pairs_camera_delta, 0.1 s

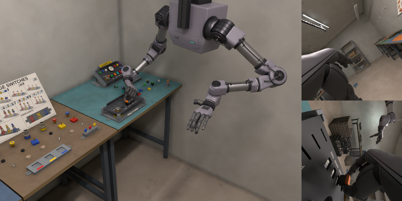R -158 0 1821, -41 89 -20, 75 20 -63, 10, tips 17 29 124, 22 63 125, 5 45 63, -12 43 56, -28 40 51. L 203 139 1289, -34 94 -10, 38 24 89, 96, tips 15 12 123, 26 -105 124, 5 -106 125, -16 -106 122, -40 -102 103. Base. Camera 981, 1 -87 -49

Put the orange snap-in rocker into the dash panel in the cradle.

R: position x=+0 y=+1 z=+2 rotation rx=+0.7 ry=-0.2 rz=+0.0 grip=-10 thumb thumb_x=+1 thumb_y=+8 thumb_z=-2 index index_x=-1 index_y=-8 index_z=-2 middle middle_x=+0 middle_y=+0 middle_z=+0 ring ring_x=+0 ring_y=+0 ring_z=+0 little little_x=+0 little_y=+0 little_z=+0 | L: position x=+0 y=+0 z=+0 | base forward=+0 left=+0 turn_left=+0.0
